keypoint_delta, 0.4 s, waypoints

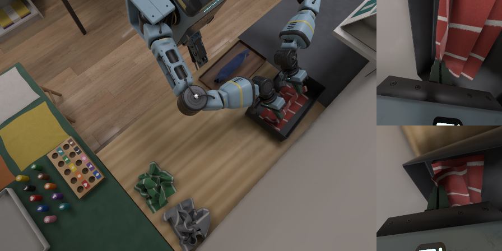R 421 944 375, 59 72 -36, -47 67 58, 3. L 534 945 506, 58 73 -37, -47 67 58, 3. Base. Camera 1004, 0 94 33, 100 0 0

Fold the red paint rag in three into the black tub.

R497501503505490494502498498 L497502503503497497506489493 B500500500
